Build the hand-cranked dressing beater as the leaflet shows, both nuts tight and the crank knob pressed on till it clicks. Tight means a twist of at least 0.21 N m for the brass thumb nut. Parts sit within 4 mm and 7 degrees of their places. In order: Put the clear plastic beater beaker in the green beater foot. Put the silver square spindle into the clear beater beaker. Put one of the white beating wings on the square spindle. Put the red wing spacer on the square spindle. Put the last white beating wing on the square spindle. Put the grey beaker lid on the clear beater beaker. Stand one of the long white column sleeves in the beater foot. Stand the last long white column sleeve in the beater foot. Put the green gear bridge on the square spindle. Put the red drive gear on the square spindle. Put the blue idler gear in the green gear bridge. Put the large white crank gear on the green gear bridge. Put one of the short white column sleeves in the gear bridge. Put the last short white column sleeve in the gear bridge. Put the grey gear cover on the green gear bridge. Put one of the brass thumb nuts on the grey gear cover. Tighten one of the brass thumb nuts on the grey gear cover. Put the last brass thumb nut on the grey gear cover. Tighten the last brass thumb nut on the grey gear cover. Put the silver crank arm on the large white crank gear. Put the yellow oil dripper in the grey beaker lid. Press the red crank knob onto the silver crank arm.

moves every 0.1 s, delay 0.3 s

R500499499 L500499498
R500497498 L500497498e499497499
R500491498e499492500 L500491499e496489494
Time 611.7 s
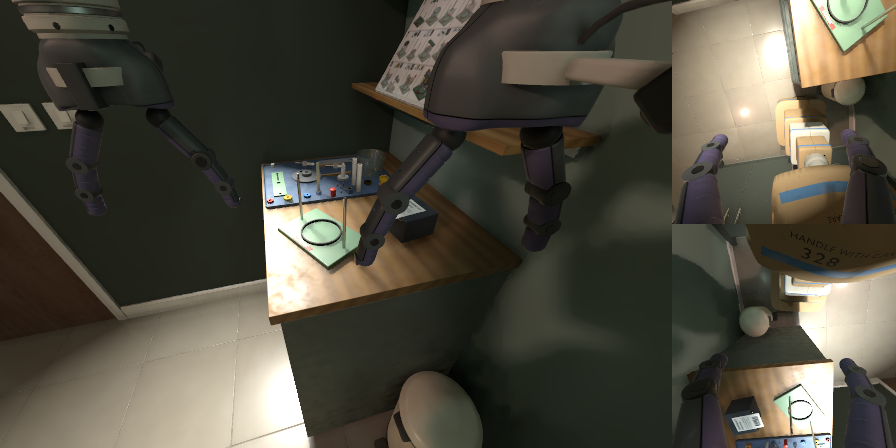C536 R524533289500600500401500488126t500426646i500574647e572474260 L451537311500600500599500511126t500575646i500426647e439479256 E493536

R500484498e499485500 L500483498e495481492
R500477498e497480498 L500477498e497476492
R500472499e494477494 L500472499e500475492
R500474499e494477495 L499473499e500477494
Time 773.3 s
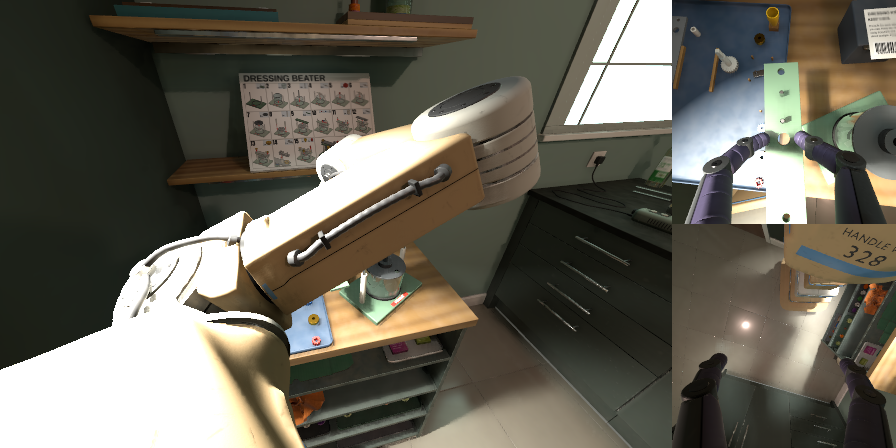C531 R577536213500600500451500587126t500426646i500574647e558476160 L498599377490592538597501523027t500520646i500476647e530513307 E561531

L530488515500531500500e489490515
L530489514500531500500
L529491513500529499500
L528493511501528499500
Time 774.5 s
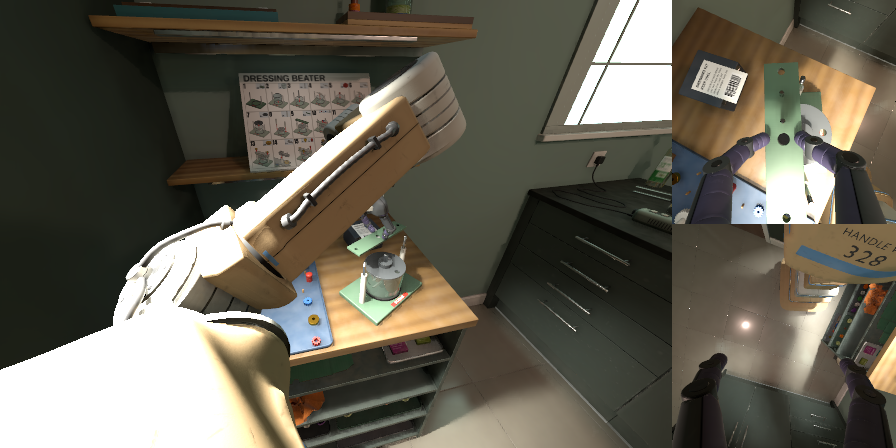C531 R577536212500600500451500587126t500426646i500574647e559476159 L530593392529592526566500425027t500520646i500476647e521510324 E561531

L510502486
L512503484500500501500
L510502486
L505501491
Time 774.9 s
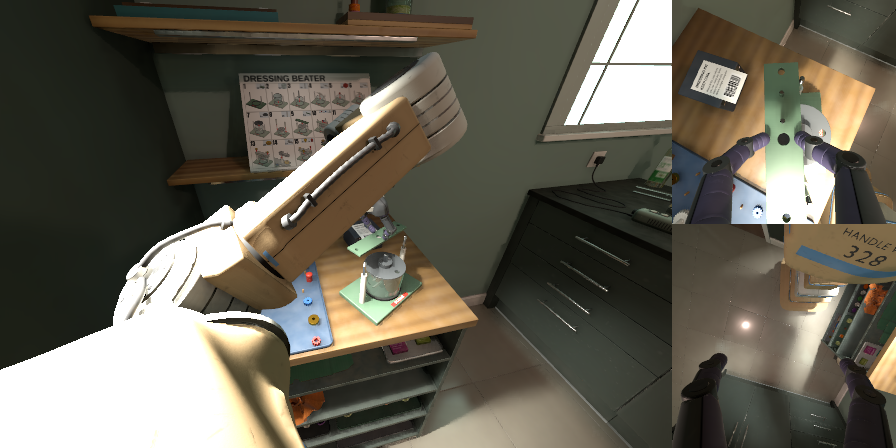C531 R577536212500600500451500587126t500426646i500574647e559476160 L532593390529592526566500425027t500520646i500476647e523510321 E561531

hold
L499498498
hold
L500498499
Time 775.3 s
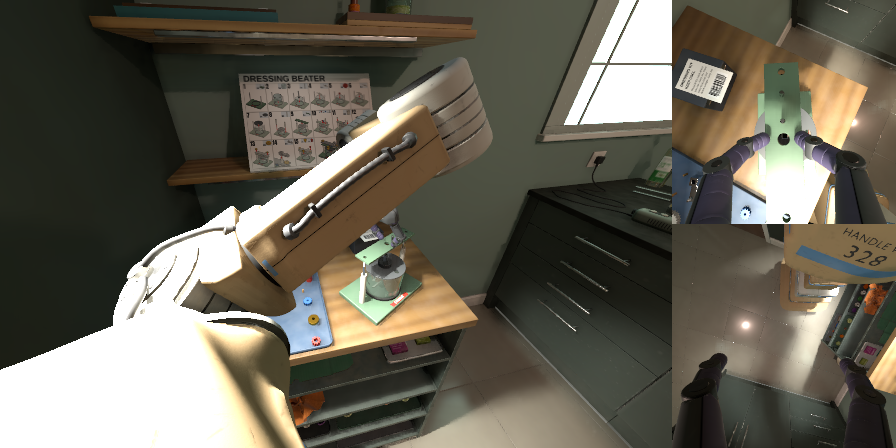C531 R577536212500600500451500587126t500426646i500574647e558476160 L535595385528592526566501425027t500520646i500476647e525511318 E561531

L500500499
L499503499
L499503499e499501502
L499502499
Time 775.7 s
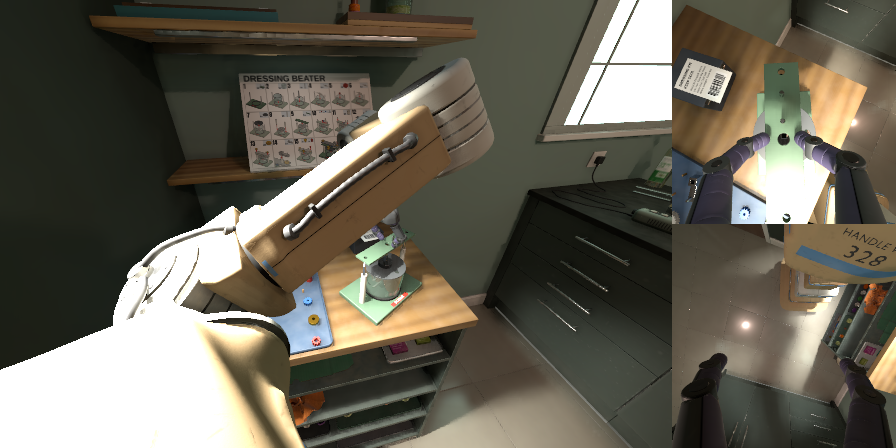C531 R577536212500600500451500587126t500426646i500574647e559476160 L535595385528592526566501425027t500520646i500476647e525511318 E561531

L499502499
L499503498
L499504498
L499504499
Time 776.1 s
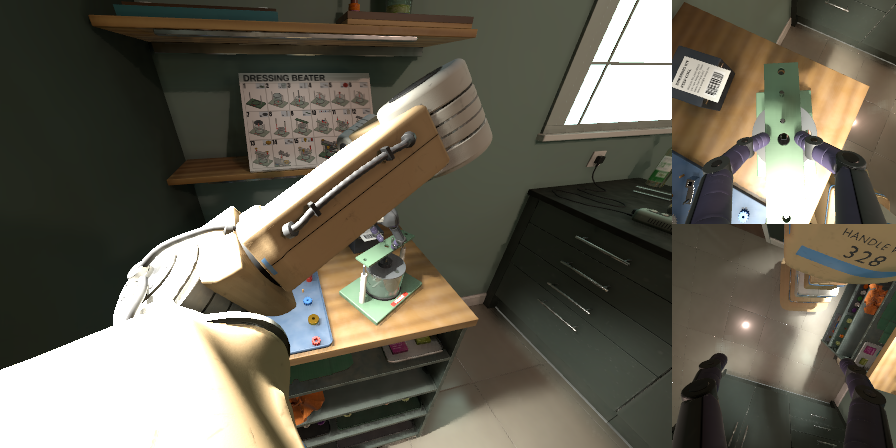C531 R577536212500600500451500587126t500426646i500574647e558476160 L535597385528592526566501425027t500520646i500476647e525511319 E561531

L499504499
L500503499
L500503498
L499503498
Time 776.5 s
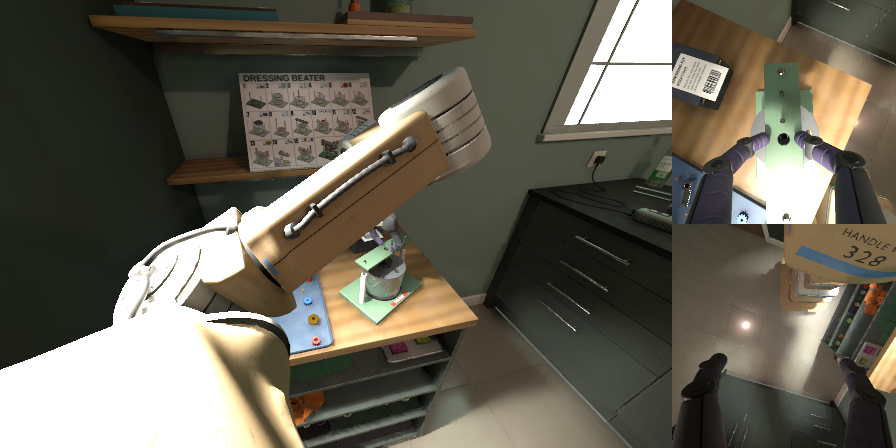C531 R577536212500600500451500587126t500426646i500574647e558476160 L535600385528592526566501425027t500520646i500476647e526513319 E561531

L499504499
L499504499
L499503499
L499503499
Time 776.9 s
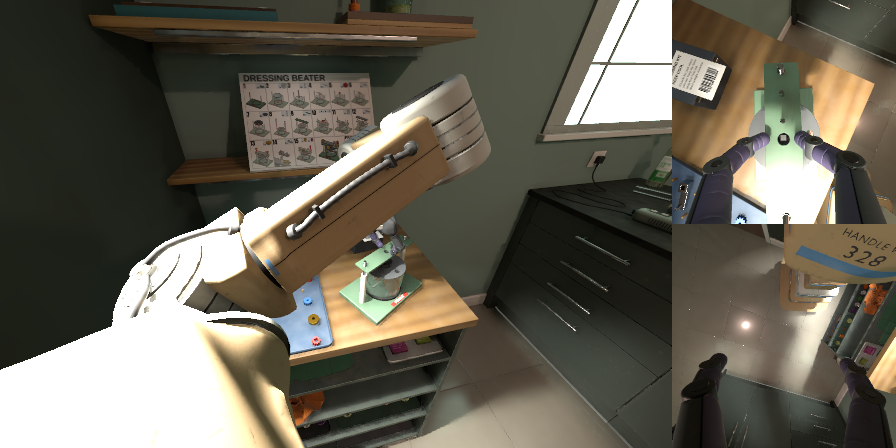C531 R577536212500600500451500587126t500426646i500574647e558476160 L535602385528592526566501425027t500520646i500476647e526515320 E561531

L499504499
L499504498
L499503498
L500503499
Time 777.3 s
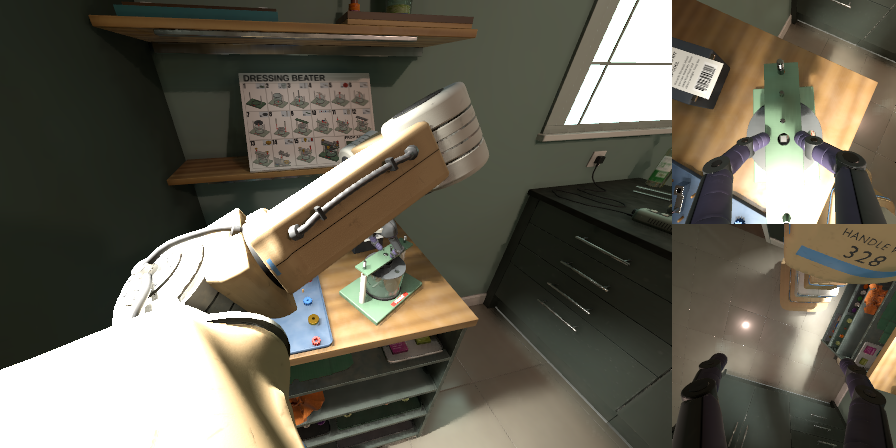C531 R577536212500600500451500587126t500426646i500574647e558476160 L535605385528592526566501425027t500520646i500476647e527516320 E561531

L500503499
L499503499
L499501498
hold
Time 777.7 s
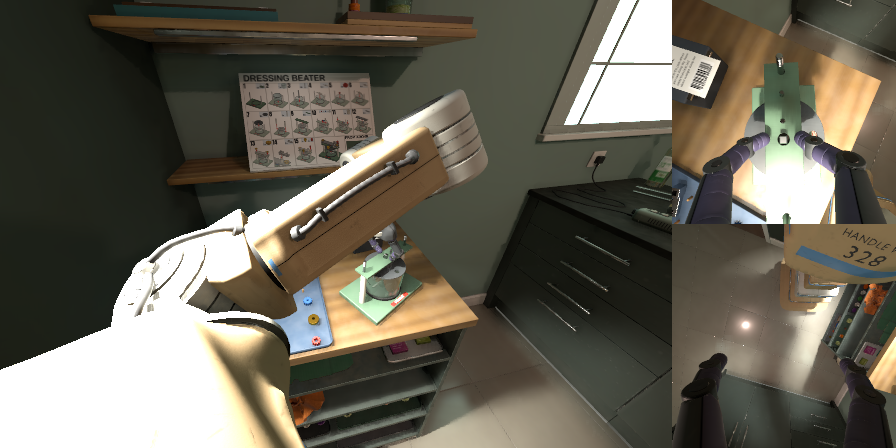C531 R577536212500600500451500587126t500426646i500574647e558476160 L535607385528592526566501425027t500520646i500476647e527518321 E561531

L499498499
hold
hold
hold
hold
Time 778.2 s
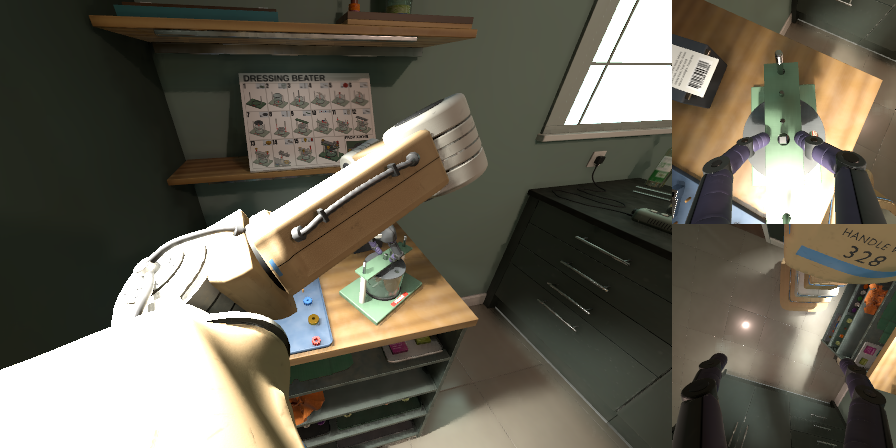C531 R577536212500600500451500587126t500426646i500574647e558476160 L535607385528592526566501425027t500520646i500476647e527518321 E561531

hold
Lt500477489i500536483
Lt500487494i500523491
Lt500501499i500505498
Lt500507500i500497500
Lt500508500
L500498498i500495500
Lt500502500i500498500
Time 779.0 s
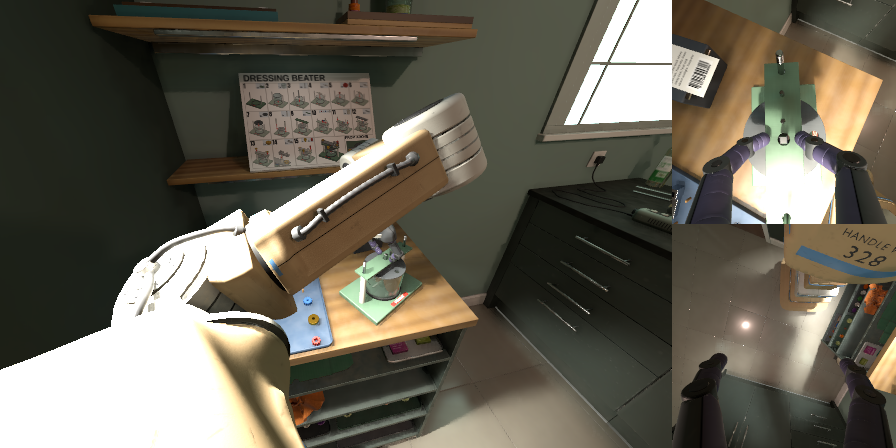C531 R577536212500600500451500587126t500426646i500574647e558476160 L535607385528592526566501425028t500521646i500477646e527518321 E561531

hold
hold
hold
hold
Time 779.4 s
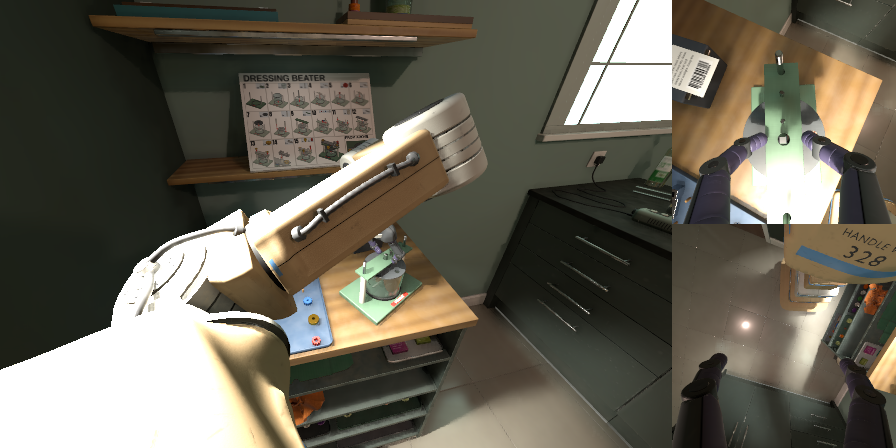C531 R577536212500600500451500587126t500426646i500574647e558476160 L535607385528592526566501425038t500528646i500473646e527518321 E561531

hold
L499492499500499500500
L499480499500498500500
L498476498500497500500
L498486498e493485498
Le490485503
L497494498499494501500t500498500i500504500
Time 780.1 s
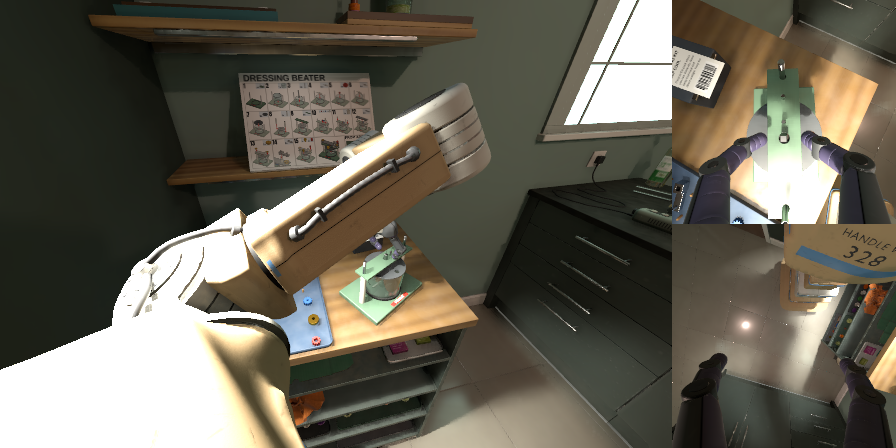C531 R577536212500600500451500587126t500426646i500574647e558476160 L535601385528592527568501427038t500528646i500473646e527514319 E561531

L494485495499482501500t500490498i500516496e501489484
L492482492499473501500t500497500i500506499e503488476
L490485490498468502500t500487496i500518494
L489489490497467502500t500503501i500493502
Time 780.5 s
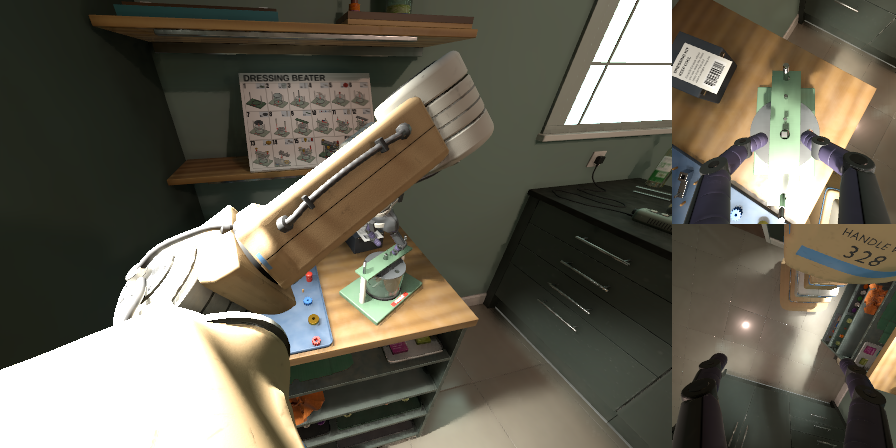C531 R577536212500600500451500587126t500426646i500574647e558476160 L534598384524593529577500436031t500525645i500477646e525508316 E561531

L489492490498468501500
L489495490498469500500
L489495490498469500500i500495501e498494492
L489496490498468500500e494490496
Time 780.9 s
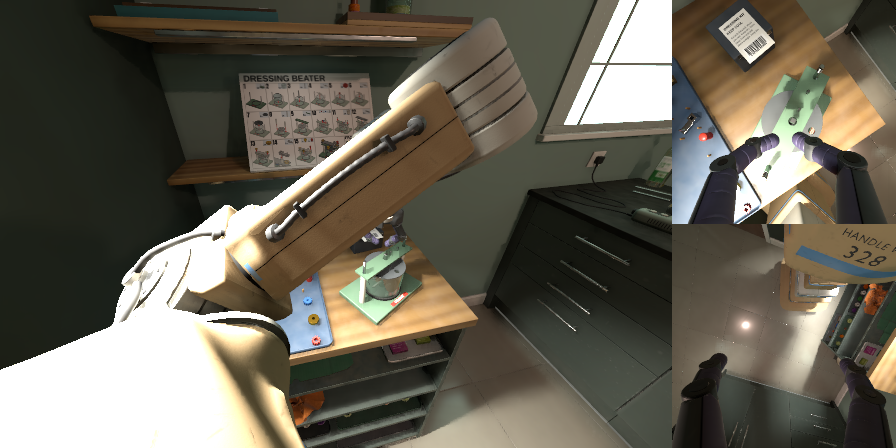C531 R577536213500600500451500587126t500426646i500574647e558476160 L529593381507594533598500480024t500522645i500481645e526506307 E561531

L489497490498468500500e495493499
L488498489498467500500
L488498490498468499500
L488499489498468499500
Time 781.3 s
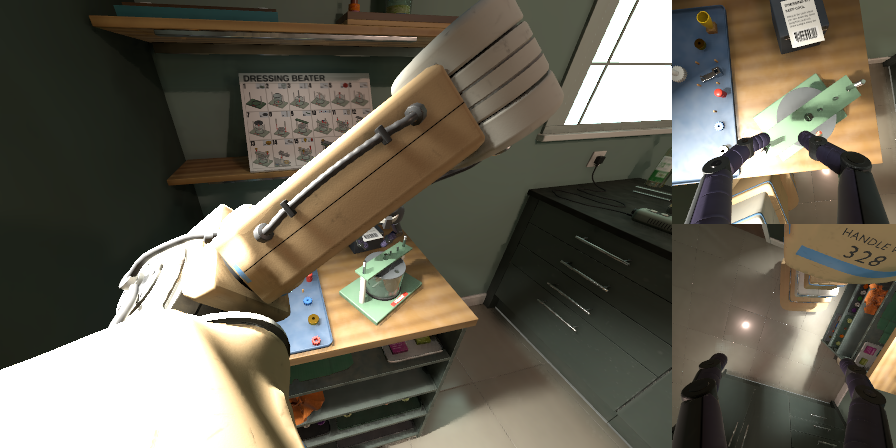C531 R577536212500600500451500587126t500426646i500574647e558476160 L524592377492595530596500527031t500524646i500476646e525502304 E561531

L488500489498468499500
L487500489498468499500
L487500489499468499500
L488501489499468498500
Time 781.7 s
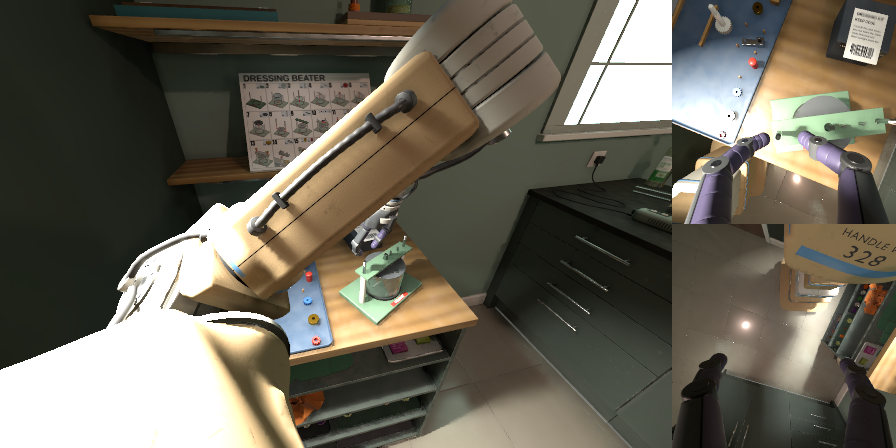C531 R577536212500600500451500587126t500426646i500574647e558476160 L519592372481596520572500569032t500524646i500476646e523501305 E561531

L487502488499468498500
L486503488499468498500
L486503488499468498500
L486503487500468498500
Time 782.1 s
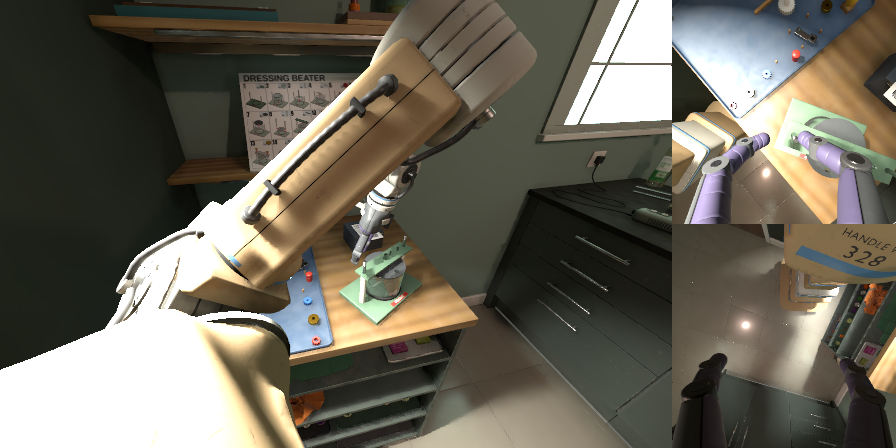C531 R577536212500600500451500587126t500426646i500574647e558476160 L513593367477597508531499595031t500524646i500476646e520498309 E561531

L486504487500468498500e495498509
L486505487500468498500
L487506487500468499500
L486507486500468499500e493499509
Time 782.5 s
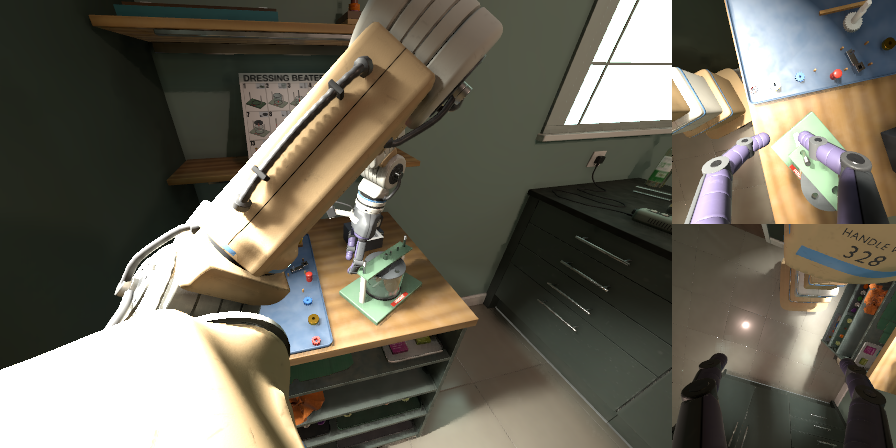C531 R577536212500600500451500587126t500426646i500574647e558476160 L508595362479598497483500599032t500524646i500476646e516496313 E561531

L485508486501469499500e497501507
L485509486501468499500e495500508
L486511486501467499500
L486512486501468499500
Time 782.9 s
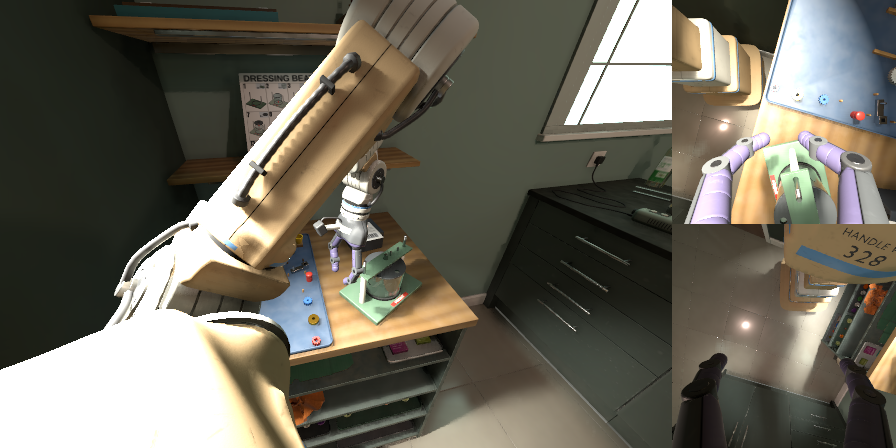C531 R577536212500600500451500587126t500426646i500574647e558476160 L502599356484598489439500580031t500524646i500476646e514495316 E561531

L485514485502469499500
L485519485502468499500
L485523484502468499500
L485530485502470500500
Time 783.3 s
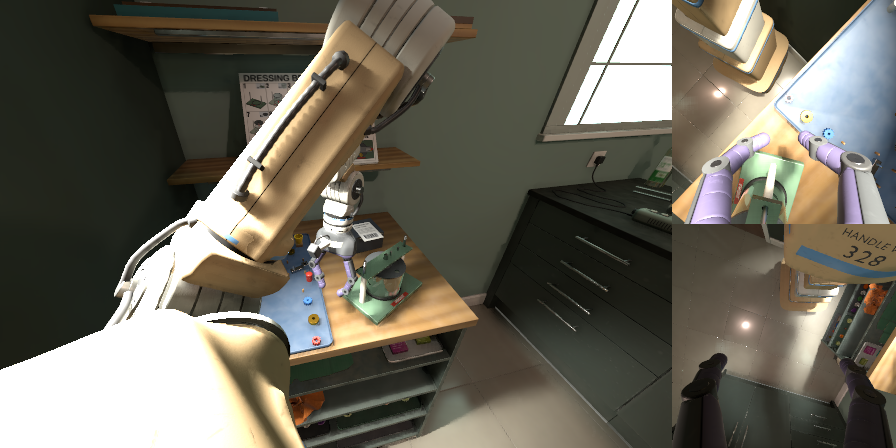C531 R577536213500600500451500587126t500426646i500574647e558476160 L496605350493599485409500541031t500524646i500476646e510495321 E561531

L487539487501474500500e498525532
L490540490501480500500e499530532
L494533494501489500500
L497520496
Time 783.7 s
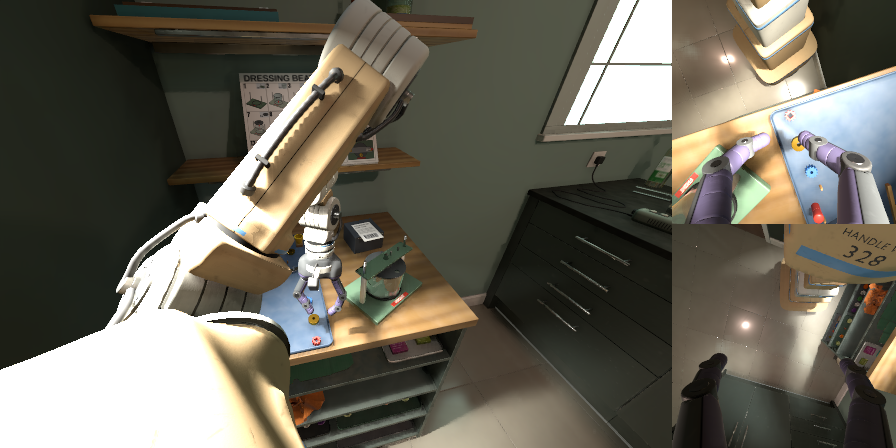C531 R577536213500600500451500587126t500426646i500574647e558476160 L490620344500599485400500497032t500524646i500476646e509502332 E561531

L499507497
L500500498501500500500
hold
hold
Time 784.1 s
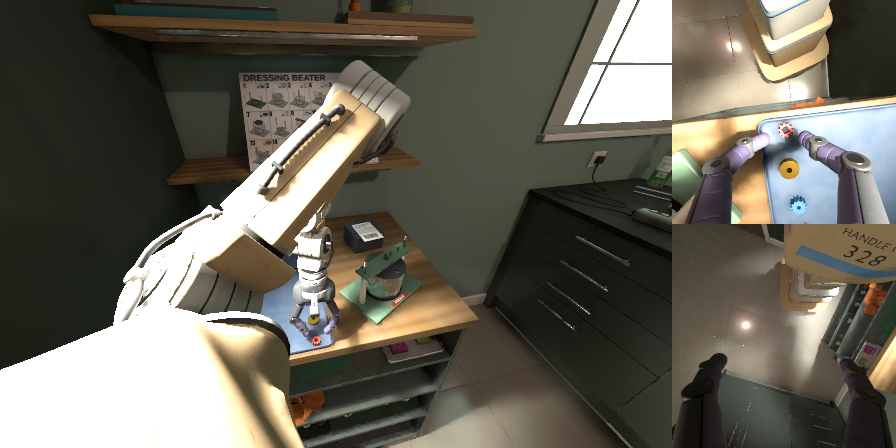C531 R577536212500600500451500587126t500426646i500574647e559476160 L489630342501599486401500487032t500524646i500476646e509511338 E561531

L498506499e504511503
L496514499e510522505
L497516499e512526504
L499513499e512524501
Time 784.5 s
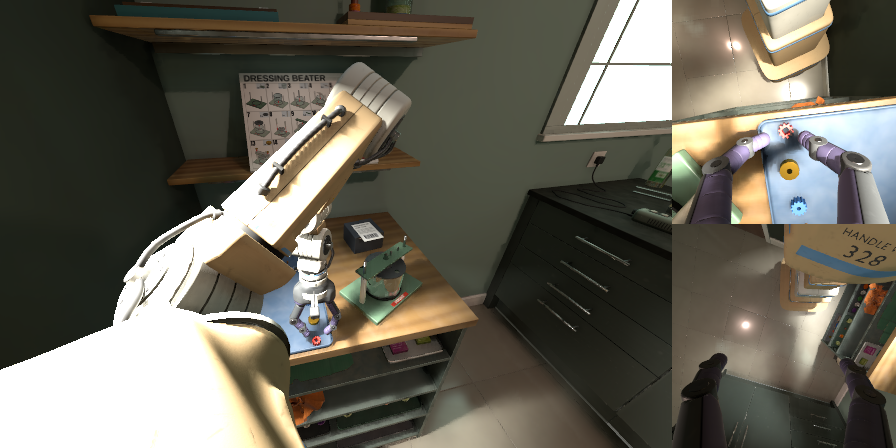C531 R577536213500600500451500587126t500426646i500574647e559476160 L489631342501599486401499487032t500524646i500476646e510513339 E561531

L499507499500500499500e509515500
Le502506501
hold
Lt500496500i500504500
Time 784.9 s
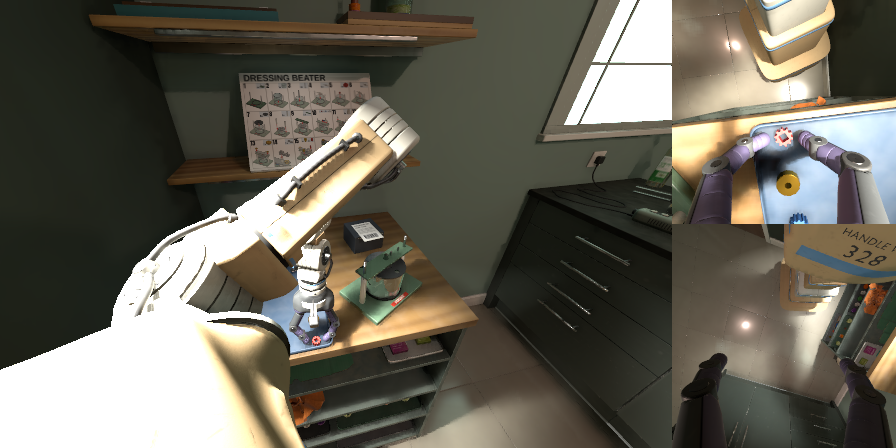C531 R577536213500600500451500587126t500426646i500574647e558476160 L488637342502599486401500487032t500524646i500476646e515522340 E561531

hold
Lt500496500i500504500
Lt500496500i500504500
Lt500496500i500504500
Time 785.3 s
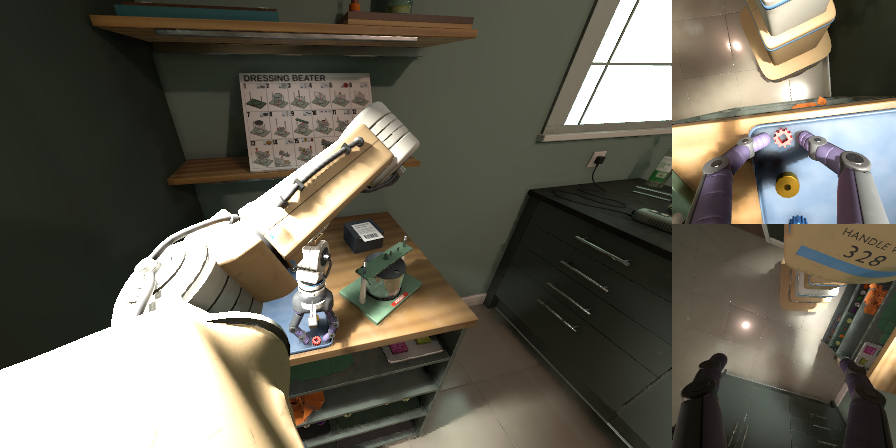C531 R577536213500600500451500587126t500426646i500574647e559476160 L488637342502599486401500487026t500522646i500478646e515522340 E561531

Lt500496500i500504500
Lt500496500i500504500
Lt500496500i500504500
L500499499t500499499i500503499
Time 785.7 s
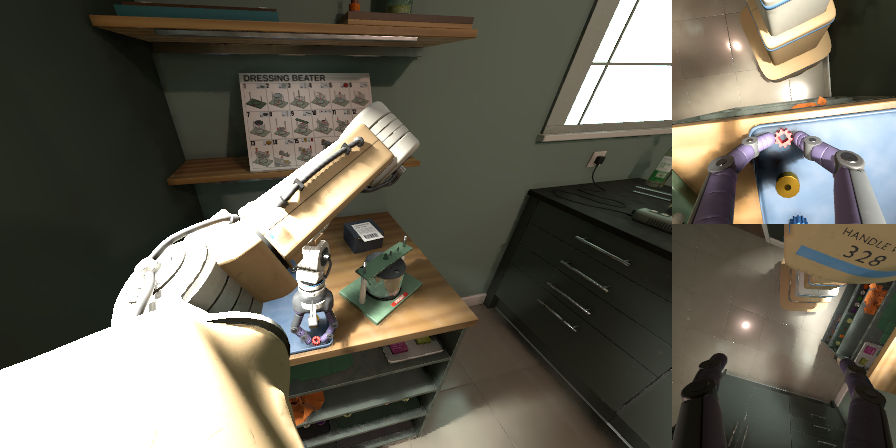C531 R577536213500600500451500587126t500426646i500574647e558476160 L488637342502599486401500487017t500517646i500483646e515522340 E561531

Lt500497498i500506497
hold
Lt500495499i500506498
hold
hold
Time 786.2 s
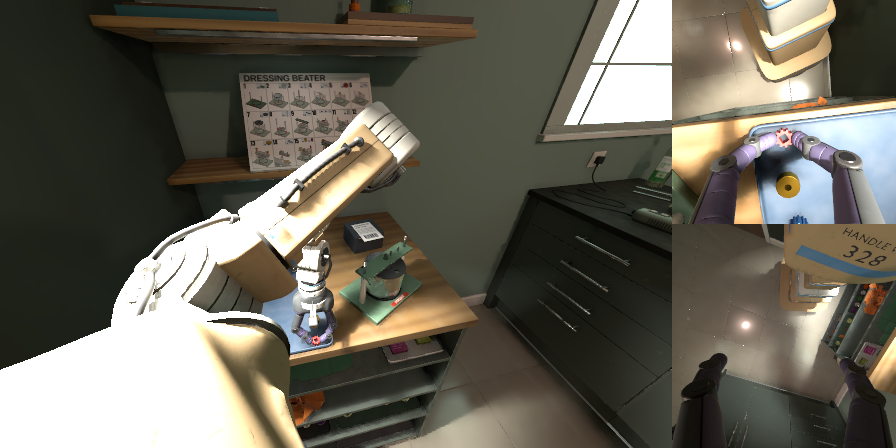C531 R577536213500600500451500587126t500426646i500574647e558476160 L488637342502599486401500487015t500516645i500485646e515522340 E561531

hold
L500486499500501500500
L502472501500502500500
L509459505500508500500
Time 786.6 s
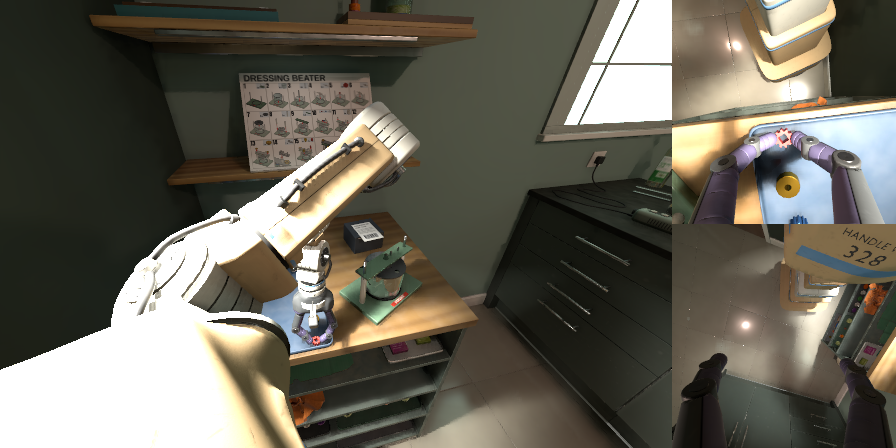C531 R577536213500600500451500587126t500426646i500574647e558476160 L488637342502599486401500487014t500515646i500484646e515522340 E561531

L515451510500514500500
L523448516500520500500
L529449522500525500500
L532454525500529501500e499479474
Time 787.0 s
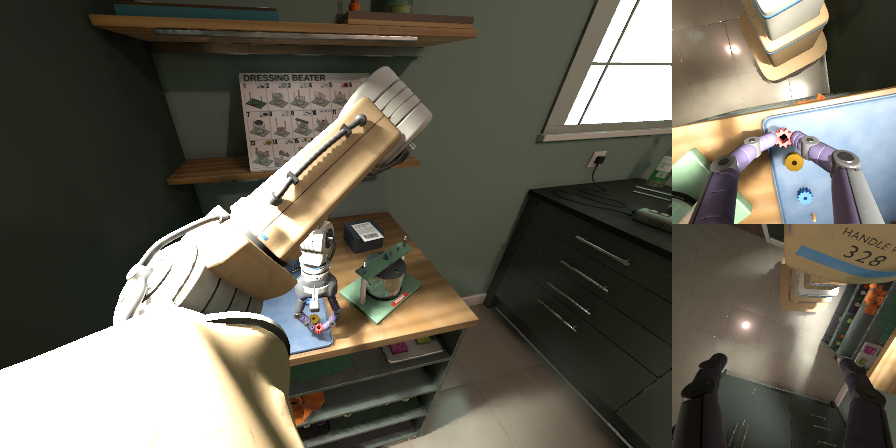C531 R577536212500600500451500587126t500426646i500574647e558476160 L492621345501599486400500498014t500515646i500484646e515508330 E561531

L534459527500531500500
L536464528500531500500
L536470529500531500500
L537477529500531500500
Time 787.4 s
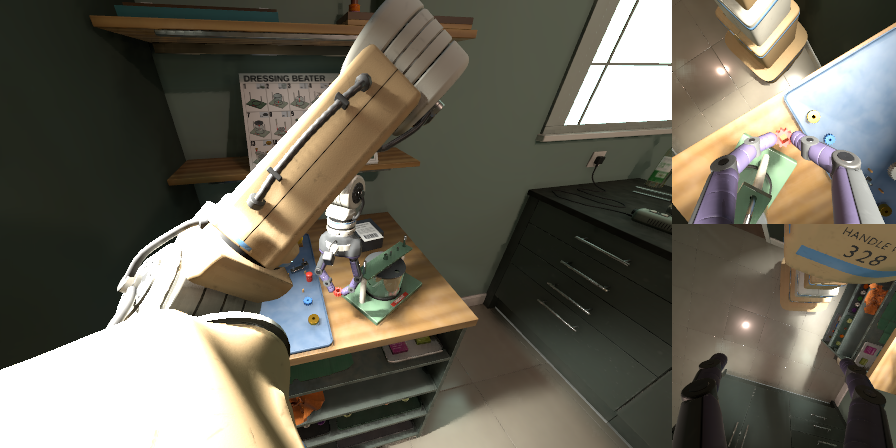C531 R577536213500600500451500587126t500426646i500574647e558476160 L505602356495599487408500538014t500515646i500484646e515498319 E561531

L537482529500531499500
L537490529500531499500
L537497529500531499500
L534508527500528499500
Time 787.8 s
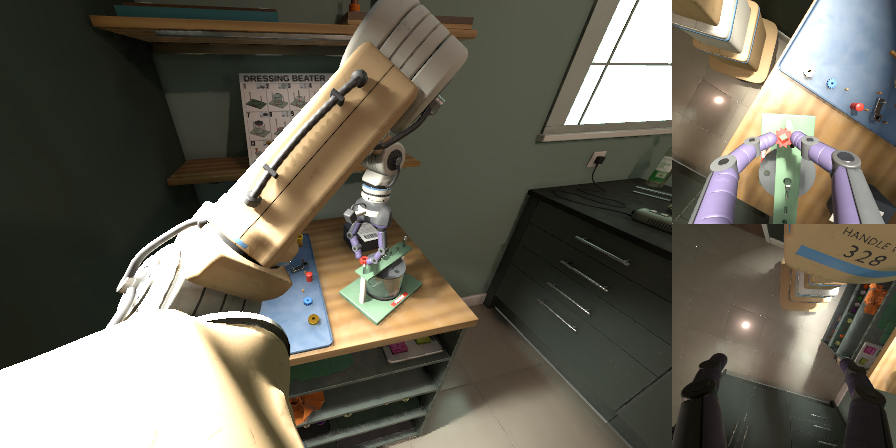C531 R577536213500600500451500587126t500426646i500574647e558476160 L521591369489599491435500576014t500515646i500484646e515500322 E561531

L529517524500525499500
L519522515501517499500
L510521507501508499500
L504513501501503499500
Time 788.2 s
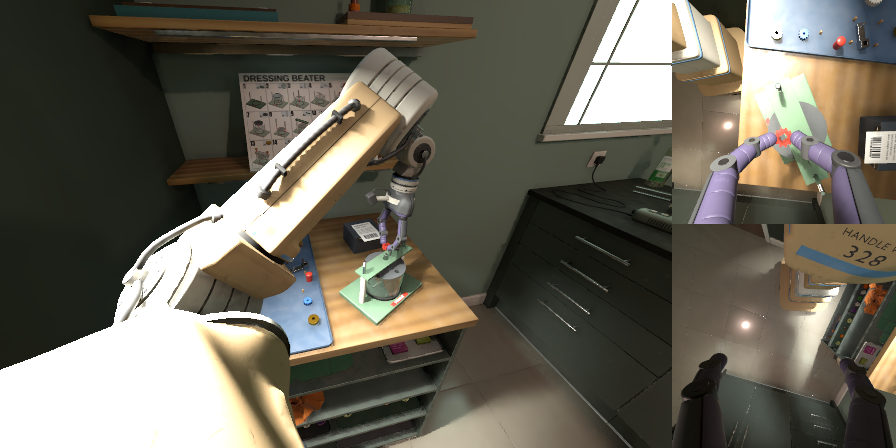C531 R577536212500600500451500587126t500426646i500574647e558476160 L536594381486599495473501596014t500515646i500484646e514512334 E561531

hold
hold
hold
L499499499
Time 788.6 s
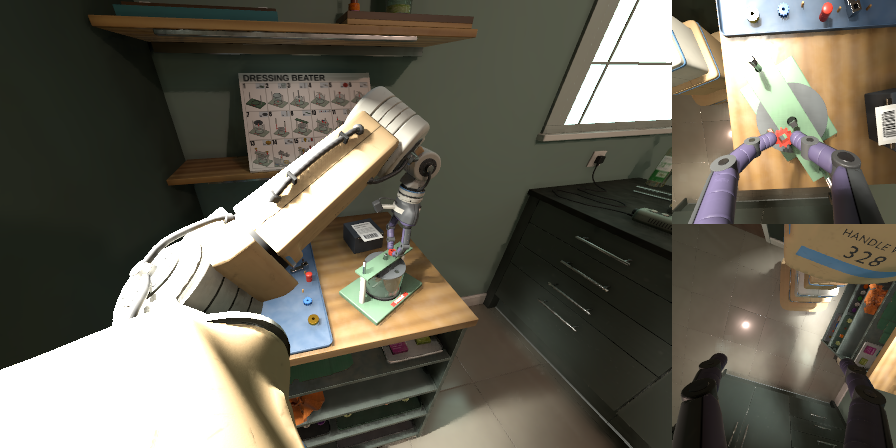C531 R576536212500600500451500587126t500426646i500574647e558476159 L539601383486599497480500598014t500515646i500484646e516517336 E561531

L498499500
L496499501501501500500
L495500502
L495500502502501500500
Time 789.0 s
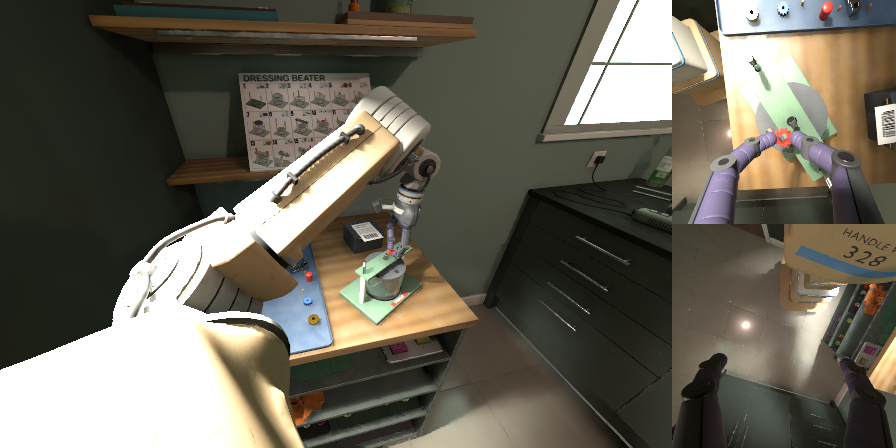C531 R576536212500600500451500587126t500426646i500574647e558476160 L539601383486599497480500598014t500515646i500484646e516517336 E561531

L494500502
L495500501
L495501501501500501500
L496502501
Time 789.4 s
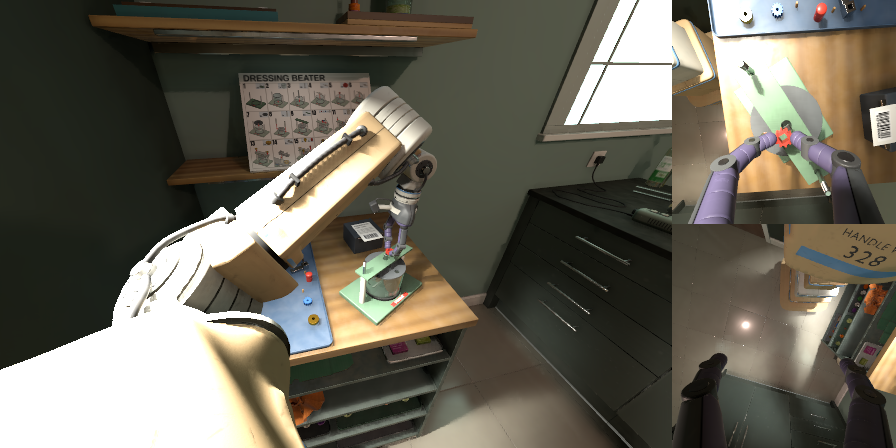C531 R576536212500600500451500587126t500426646i500574647e558476160 L537601385486599499482498598014t500515646i500484646e516517336 E561531

L498503499501501500500
L499503498
L499503498
L499503499
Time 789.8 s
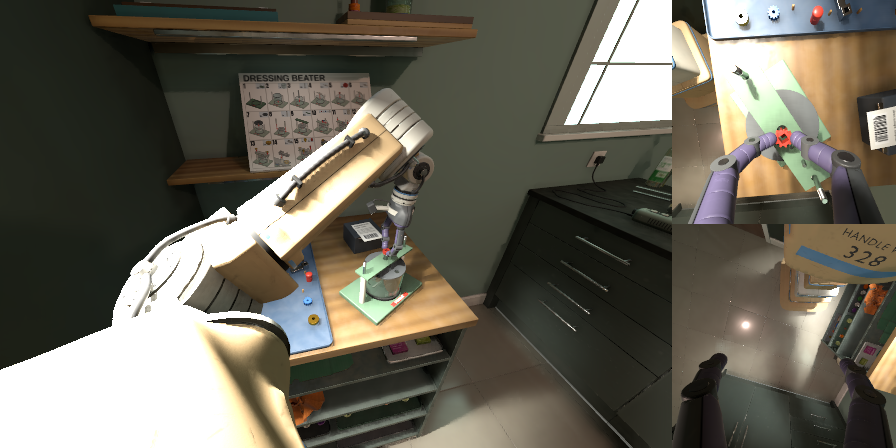C531 R576536212500600500451500587126t500426646i500574647e558476160 L536603386485599501482497598014t500515646i500484646e517518335 E561531

L499503499
L499504498
L499504498
L499504498
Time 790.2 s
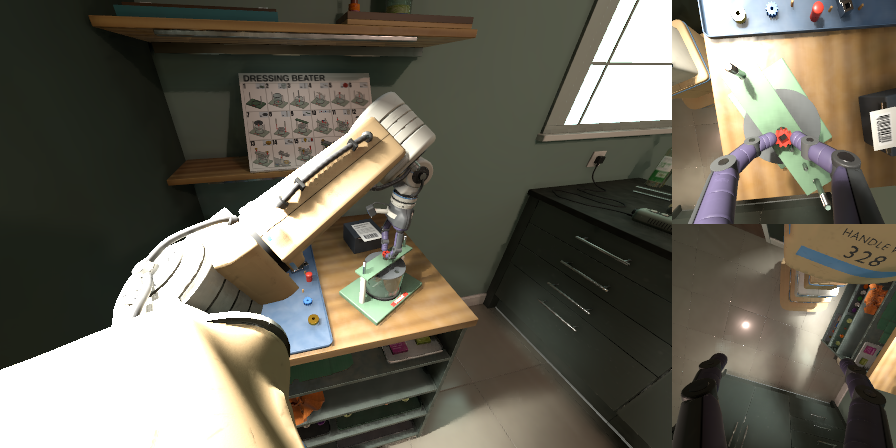C531 R576536212500600500451500587126t500426646i500574647e558476160 L536605386486599501482497598014t500515646i500484646e518519336 E561531

hold
hold
hold
Li500504499
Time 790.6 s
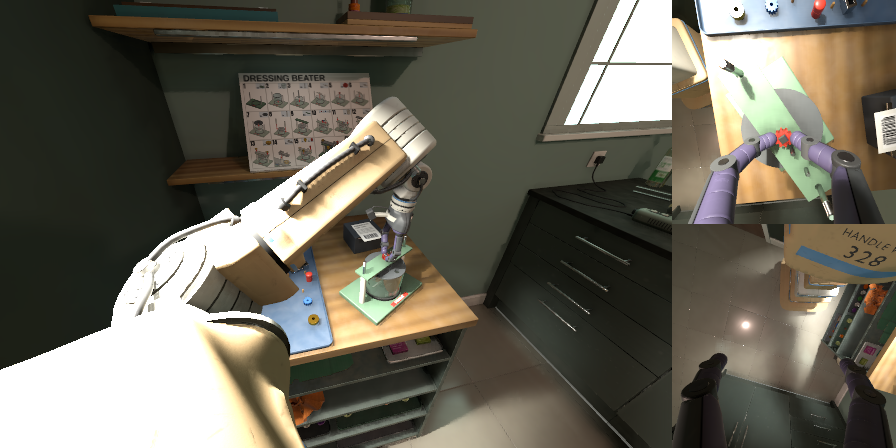C531 R576536212500600500451500587126t500426646i500574647e558476160 L536607386486599501482497598014t500515646i500484646e518520336 E561531

Lt500499500i500501500
Lt500501500i500499500
Lt500503500i500497500
Lt500504500i500496500
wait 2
Li500497501
hold
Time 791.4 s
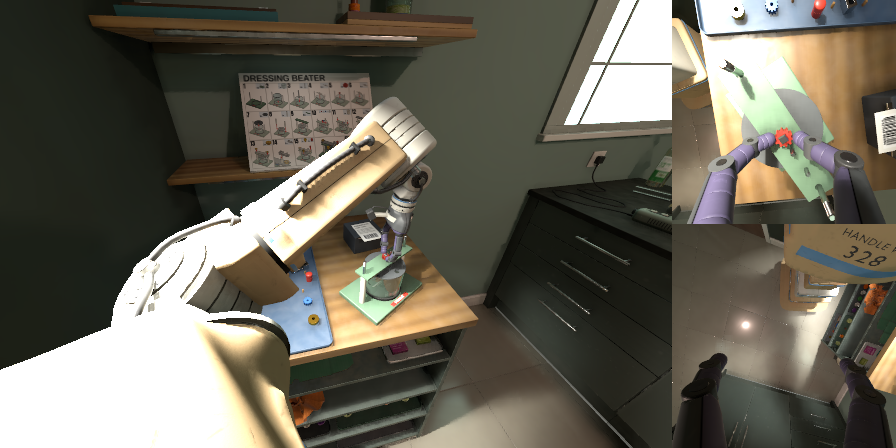C531 R577536212500600500451500587126t500426646i500574647e558476160 L536607386486599501482497598021t500520646i500482646e518520336 E561531

Li500497501
hold
Li500496501
L499497499
L496489500500501500500
L490481501500504500500t500506500i500494500
L473487503500513500500i500496500
